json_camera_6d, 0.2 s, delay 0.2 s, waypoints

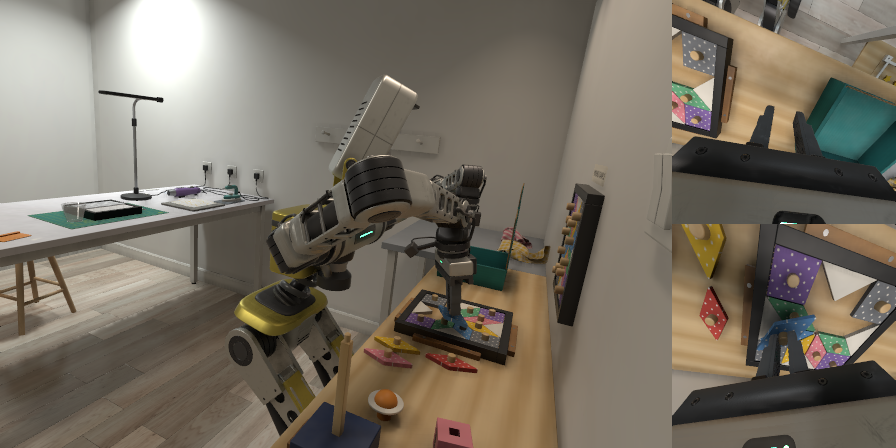R 254 180 843, 9 97 23, -2 -23 97, 12. L 348 72 1115, -9 97 23, 34 -18 92, 28. Base. Camera 1214, 9 -97 -23
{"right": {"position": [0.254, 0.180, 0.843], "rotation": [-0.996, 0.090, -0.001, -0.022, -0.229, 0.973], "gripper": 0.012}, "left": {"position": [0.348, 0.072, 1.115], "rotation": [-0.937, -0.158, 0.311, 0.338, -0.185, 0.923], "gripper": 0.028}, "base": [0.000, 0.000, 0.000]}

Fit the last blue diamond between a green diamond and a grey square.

{"right": {"position": [0.277, 0.166, 0.911], "rotation": [-0.960, 0.025, 0.277, 0.267, -0.194, 0.944], "gripper": 0.000}, "left": {"position": [0.348, 0.072, 1.115], "rotation": [-0.937, -0.164, 0.309, 0.337, -0.181, 0.924], "gripper": 0.028}, "base": [0.000, 0.000, 0.000]}
